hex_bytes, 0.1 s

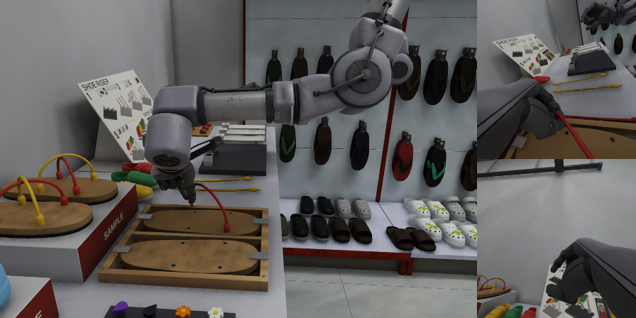R -2 198 1032, -77 35 -53, -52 -82 22, 11, tips 15 28 124, 22 65 126, 5 44 74, -11 40 66, -27 38 59. L -106 329 684, 22 94 25, 45 13 -89, 2, tips 14 -39 124, 21 -55 125, 5 -57 126, -12 -43 56, -28 -40 51. Base. Camera 390, 0 34 94, 100 0 0

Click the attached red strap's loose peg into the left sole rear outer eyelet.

800800800800800800E318008008008008008008008008008008008008008008008098267FE8137FA806FFF800800800800800800800800800800800800800800800800800800
